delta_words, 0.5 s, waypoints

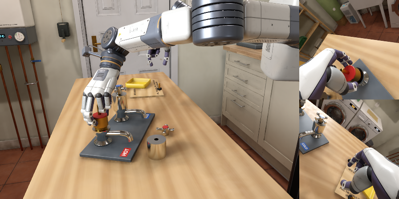R 27 196 962, 0 100 0, -99 0 -13, 25, tips 15 19 124, 15 75 126, 7 44 74, -10 40 66, -21 40 59. L -155 273 605, 0 100 0, 41 0 91, 48, tips 15 -15 124, 24 -78 125, 6 -78 125, -10 -41 61, -22 -40 55. Base. Camera 368, -1 35 94, 100 4 0

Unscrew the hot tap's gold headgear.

R right 0 tipaway 0t500500500i500500500m500500499r500500500l500500499 L right 2 away 1 cw 66 close 3t500498500i499501500m500500500r500500504l501500503 B500500500
